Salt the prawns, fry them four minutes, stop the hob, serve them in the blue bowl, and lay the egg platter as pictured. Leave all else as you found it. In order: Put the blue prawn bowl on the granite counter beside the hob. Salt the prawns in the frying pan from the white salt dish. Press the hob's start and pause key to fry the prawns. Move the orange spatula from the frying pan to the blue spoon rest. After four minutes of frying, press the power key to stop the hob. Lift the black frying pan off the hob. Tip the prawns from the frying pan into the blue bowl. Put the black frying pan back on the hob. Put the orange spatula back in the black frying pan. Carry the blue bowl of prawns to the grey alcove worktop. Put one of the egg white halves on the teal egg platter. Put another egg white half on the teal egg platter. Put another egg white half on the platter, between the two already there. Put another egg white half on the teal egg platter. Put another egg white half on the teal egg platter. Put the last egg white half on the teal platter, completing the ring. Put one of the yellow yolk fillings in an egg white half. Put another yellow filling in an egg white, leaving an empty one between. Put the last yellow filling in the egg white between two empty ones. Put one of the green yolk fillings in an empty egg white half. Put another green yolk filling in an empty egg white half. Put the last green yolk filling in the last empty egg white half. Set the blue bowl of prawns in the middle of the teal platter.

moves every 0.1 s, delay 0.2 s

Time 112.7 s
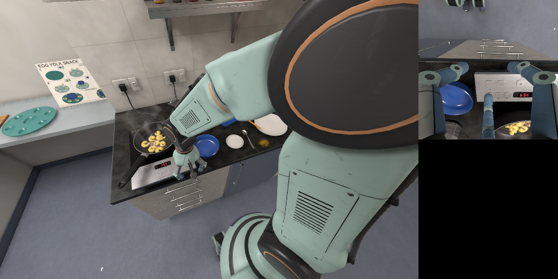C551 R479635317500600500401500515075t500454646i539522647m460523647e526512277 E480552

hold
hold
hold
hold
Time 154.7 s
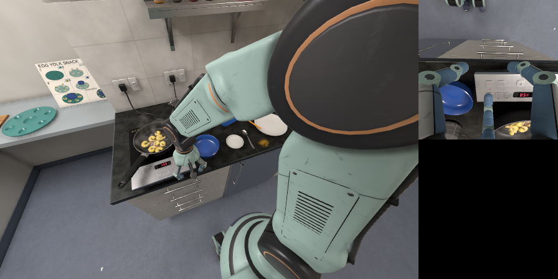C551 R479635317500600500401500515075t500454646i539522647m460523647e526512277 E480552

hold
hold
hold
hold
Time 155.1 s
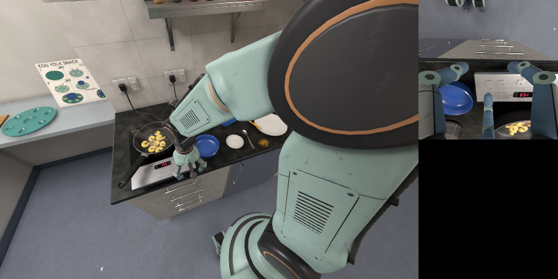C551 R479635317500600500401500515075t500454646i539522647m460523647e526512277 E480552

hold
hold
hold
hold
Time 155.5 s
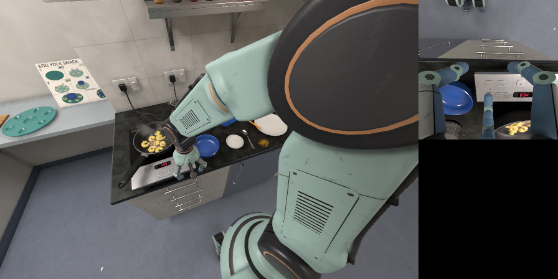C551 R479635317500600500401500515075t500454646i539522647m460523647e526512277 E480552

hold
hold
hold
hold
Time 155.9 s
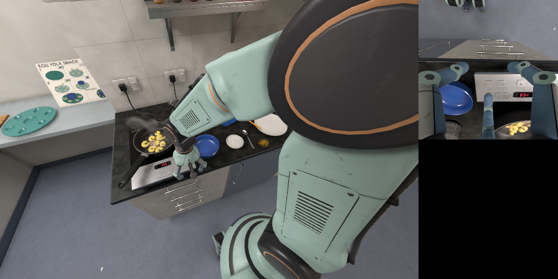C551 R479635317500600500401500515075t500454646i539522647m460523647e526512277 E480552

hold
hold
hold
hold
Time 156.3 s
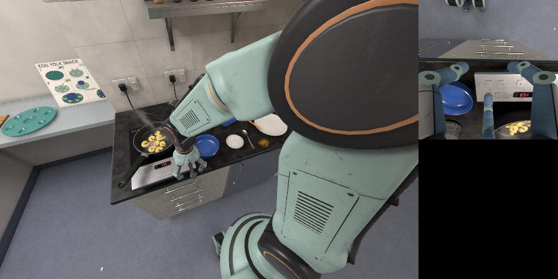C551 R479635317500600500401500515075t500454646i539522647m460523647e526512277 E480552

hold
hold
hold
hold
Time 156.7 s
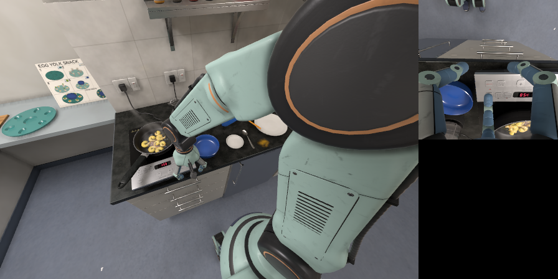C551 R479635317500600500401500515075t500454646i539522647m460523647e526512277 E480552

hold
hold
hold
hold
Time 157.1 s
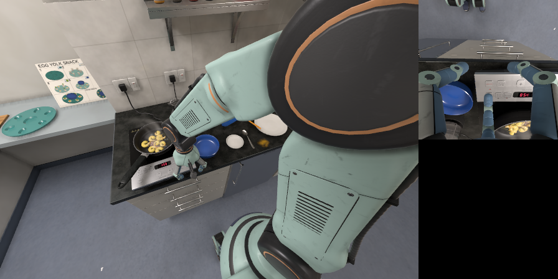C551 R479635317500600500401500515075t500454646i539522647m460523647e526512277 E480552

hold
hold
hold
hold
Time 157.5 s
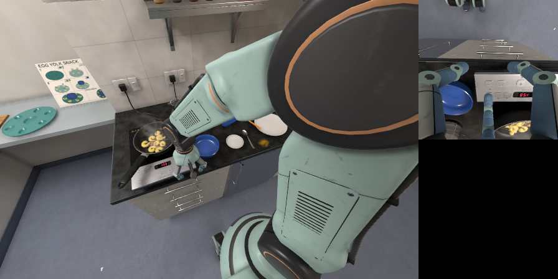C551 R479635317500600500401500515075t500454646i539522647m460523647e526512277 E480552

hold
hold
hold
hold
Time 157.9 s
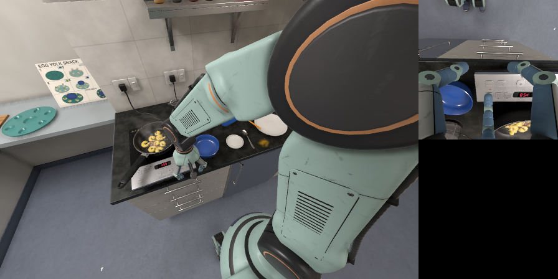C551 R479635317500600500401500515075t500454646i539522647m460523647e526512277 E480552

hold
hold
hold
hold
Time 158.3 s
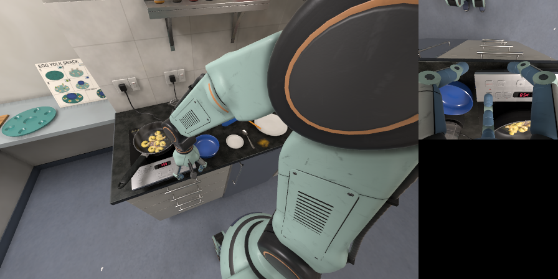C551 R479635317500600500401500515075t500454646i539522647m460523647e526512277 E480552

hold
hold
hold
hold
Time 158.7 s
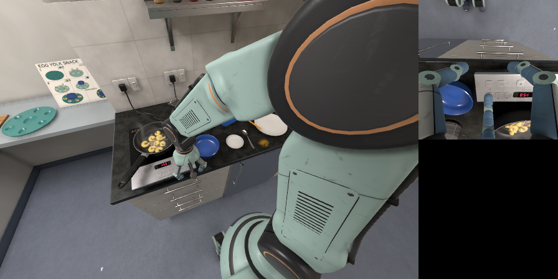C551 R479635317500600500401500515075t500454646i539522647m460523647e526512277 E480552

hold
hold
hold
hold
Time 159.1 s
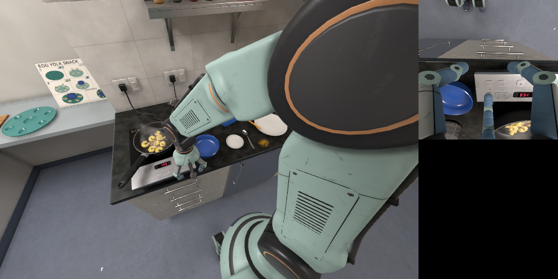C551 R479635317500600500401500515075t500454646i539522647m460523647e526512277 E480552

hold
hold
hold
hold
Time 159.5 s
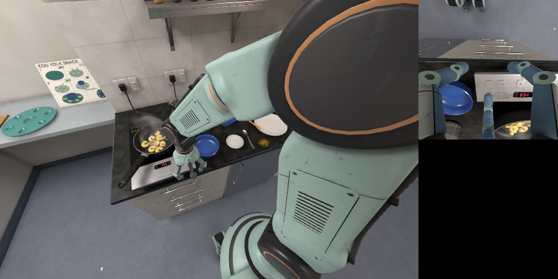C551 R479635317500600500401500515075t500454646i539522647m460523647e526512277 E480552

hold
hold
hold
hold
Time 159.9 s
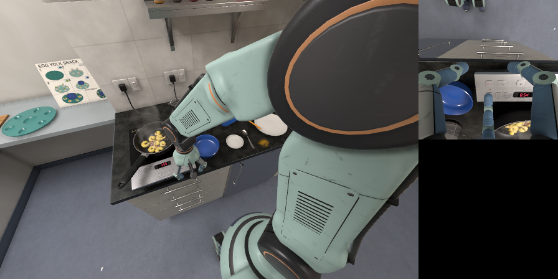C551 R479635317500600500401500515075t500454646i539522647m460523647e526512277 E480552

hold
hold
hold
hold
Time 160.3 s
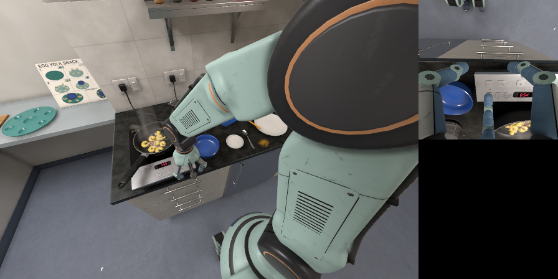C551 R479635317500600500401500515075t500454646i539522647m460523647e526512277 E480552

hold
hold
hold
hold
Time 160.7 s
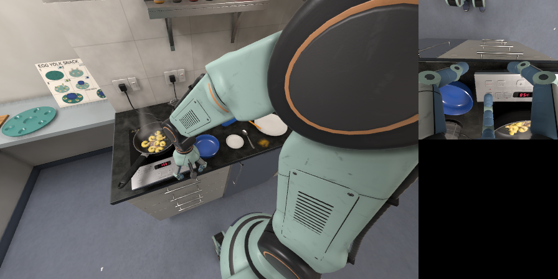C551 R479635317500600500401500515075t500454646i539522647m460523647e526512277 E480552

hold
hold
hold
hold
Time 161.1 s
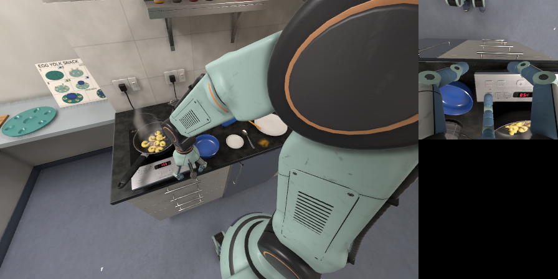C551 R479635317500600500401500515075t500454646i539522647m460523647e526512277 E480552

hold
hold
hold
hold
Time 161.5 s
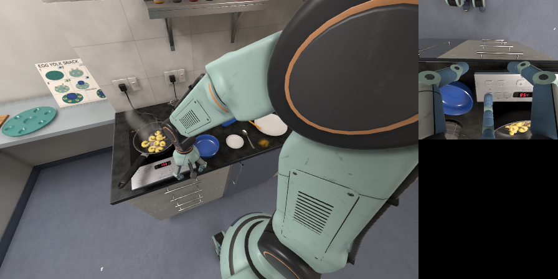C551 R479635317500600500401500515075t500454646i539522647m460523647e526512277 E480552

hold
hold
hold
hold
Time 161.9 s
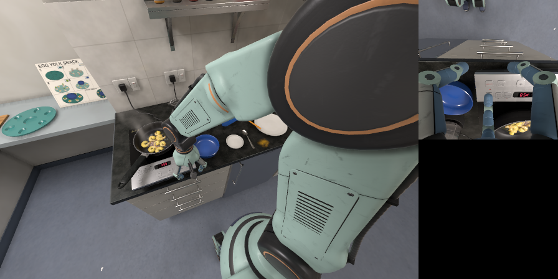C551 R479635317500600500401500515075t500454646i539522647m460523647e526512277 E480552

hold
hold
hold
hold
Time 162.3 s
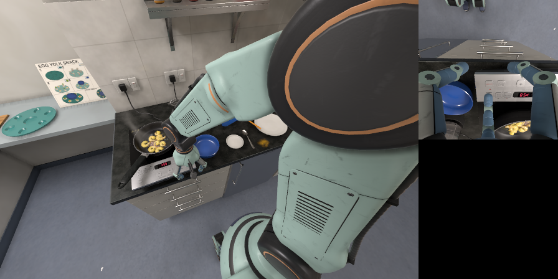C551 R479635317500600500401500515075t500454646i539522647m460523647e526512277 E480552

hold
hold
hold
hold
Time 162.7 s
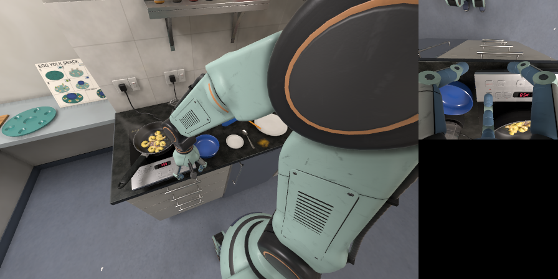C551 R479635317500600500401500515075t500454646i539522647m460523647e526512277 E480552

hold
hold
hold
hold
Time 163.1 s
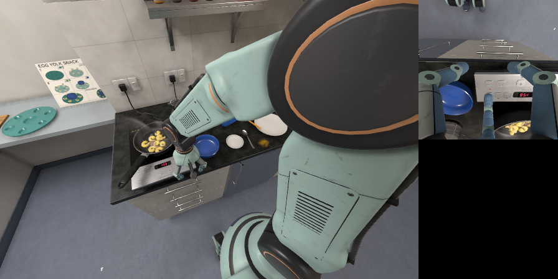C551 R479635317500600500401500515075t500454646i539522647m460523647e526512277 E480552

hold
hold
hold
hold
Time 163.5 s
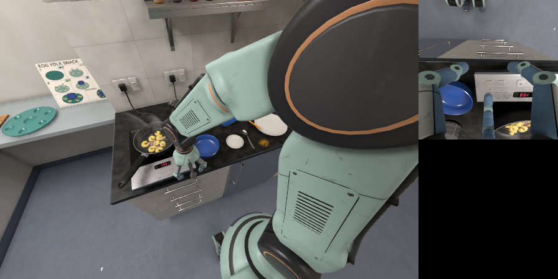C551 R479635317500600500401500515075t500454646i539522647m460523647e526512277 E480552

hold
hold
hold
hold
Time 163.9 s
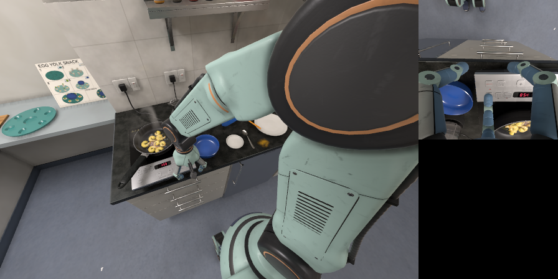C551 R479635317500600500401500515075t500454646i539522647m460523647e526512277 E480552

hold
hold
hold
hold
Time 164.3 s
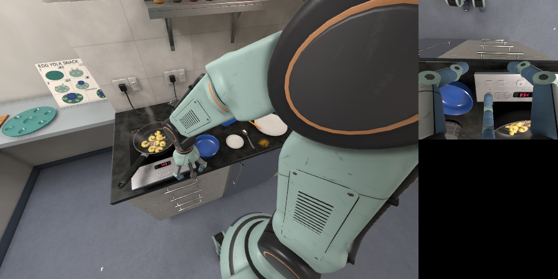C551 R479635317500600500401500515075t500454646i539522647m460523647e526512277 E480552

hold
hold
hold
hold
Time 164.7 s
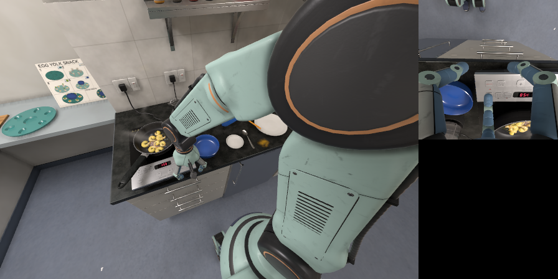C551 R479635317500600500401500515075t500454646i539522647m460523647e526512277 E480552

hold
hold
hold
hold
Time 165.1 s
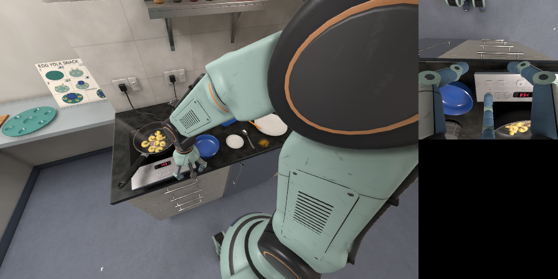C551 R479635317500600500401500515075t500454646i539522647m460523647e526512277 E480552

hold
hold
hold
hold
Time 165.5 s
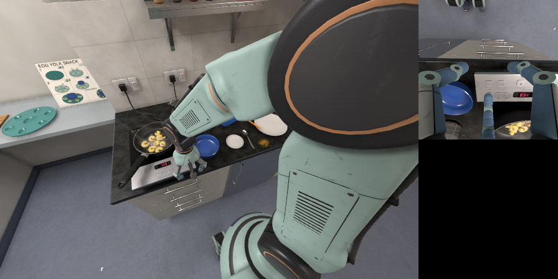C551 R479635317500600500401500515075t500454646i539522647m460523647e526512277 E480552

hold
hold
hold
hold
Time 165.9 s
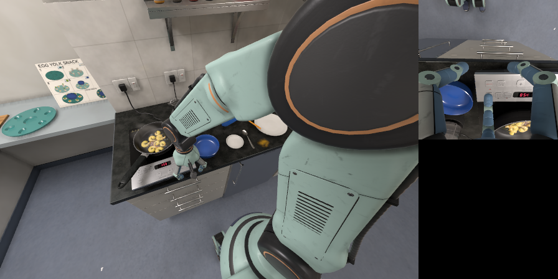C551 R479635317500600500401500515075t500454646i539522647m460523647e526512277 E480552

hold
hold
hold
hold
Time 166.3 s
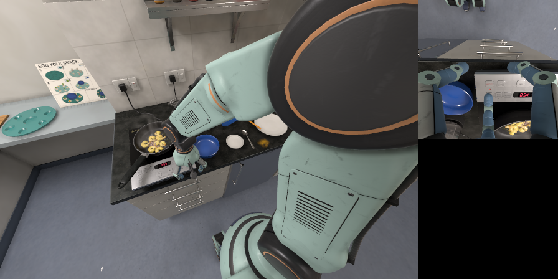C551 R479635317500600500401500515075t500454646i539522647m460523647e526512277 E480552

hold
hold
hold
hold
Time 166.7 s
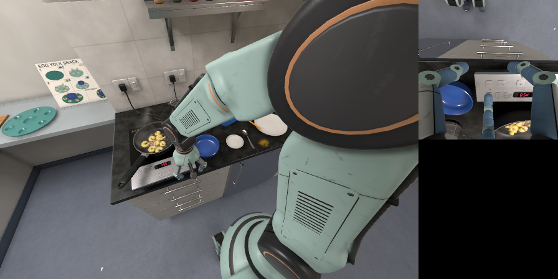C551 R479635317500600500401500515075t500454646i539522647m460523647e526512277 E480552

hold
hold
hold
hold
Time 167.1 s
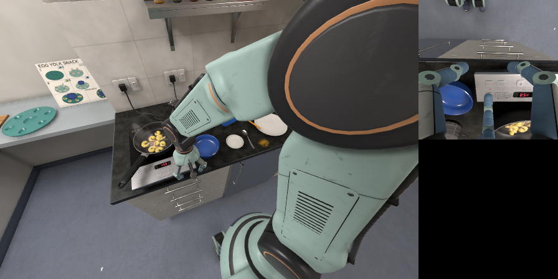C551 R479635317500600500401500515075t500454646i539522647m460523647e526512277 E480552

hold
hold
hold
hold
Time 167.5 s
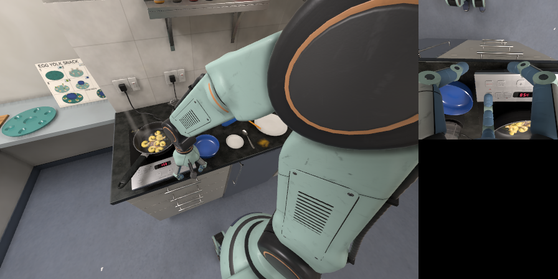C551 R479635317500600500401500515075t500454646i539522647m460523647e526512277 E480552

hold
hold
hold
hold
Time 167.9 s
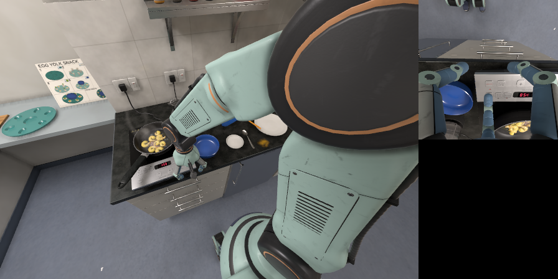C551 R479635317500600500401500515075t500454646i539522647m460523647e526512277 E480552

hold
hold
hold
hold
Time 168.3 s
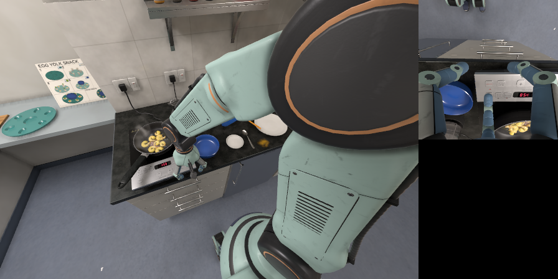C551 R479635317500600500401500515075t500454646i539522647m460523647e526512277 E480552

hold
hold
hold
hold
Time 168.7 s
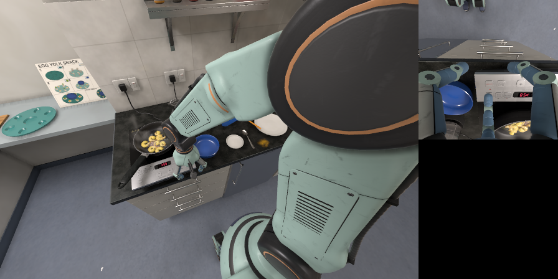C551 R479635317500600500401500515075t500454646i539522647m460523647e526512277 E480552

hold
hold
hold
hold
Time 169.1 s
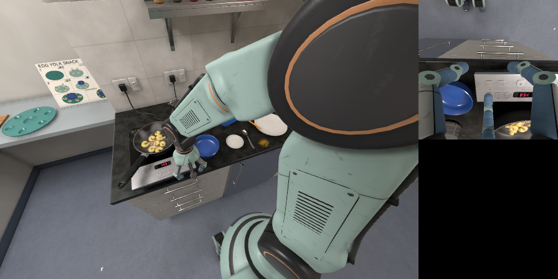C551 R479635317500600500401500515075t500454646i539522647m460523647e526512277 E480552

hold
hold
hold
hold
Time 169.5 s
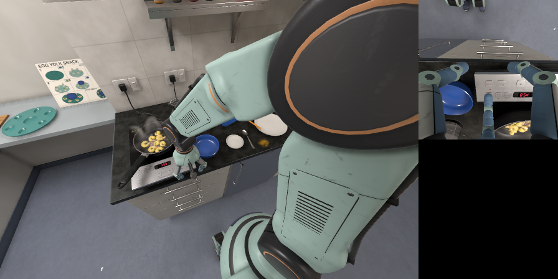C551 R479635317500600500401500515075t500454646i539522647m460523647e526512277 E480552

hold
hold
hold
hold
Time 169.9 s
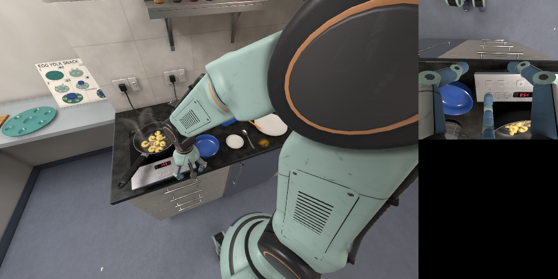C551 R479635317500600500401500515075t500454646i539522647m460523647e526512277 E480552

hold
hold
hold
hold
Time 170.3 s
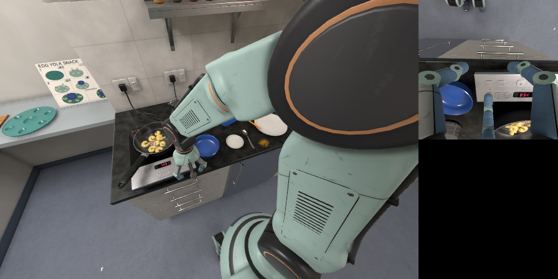C551 R479635317500600500401500515075t500454646i539522647m460523647e526512277 E480552

hold
hold
hold
hold
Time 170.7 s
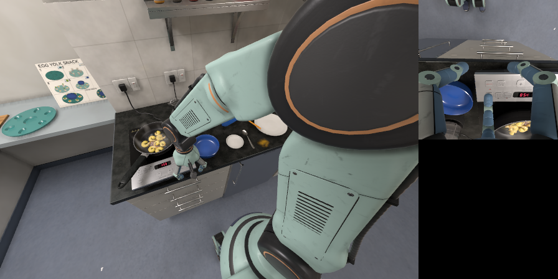C551 R479635317500600500401500515075t500454646i539522647m460523647e526512277 E480552

hold
hold
hold
hold
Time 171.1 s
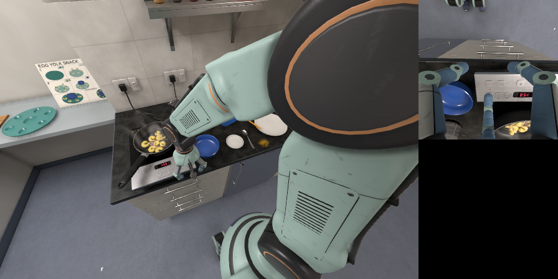C551 R479635317500600500401500515075t500454646i539522647m460523647e526512277 E480552

hold
hold
hold
hold
